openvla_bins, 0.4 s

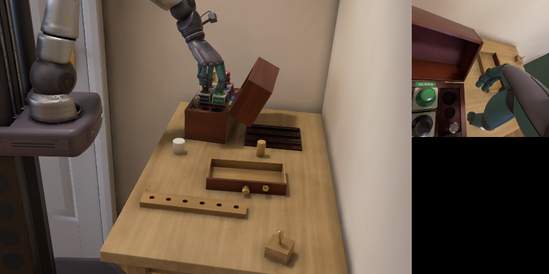R 12 -157 1365, -6 87 50, 71 39 -59, 49, tips 15 15 124, 24 79 125, 7 79 126, -10 40 66, -21 40 60. Base. Camera 667, 3 -89 -45

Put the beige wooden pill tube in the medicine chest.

171 146 92 157 86 101 131 128 128 128 128 128 128 128 128 128 128 128 128 128 128 128 128 128 128
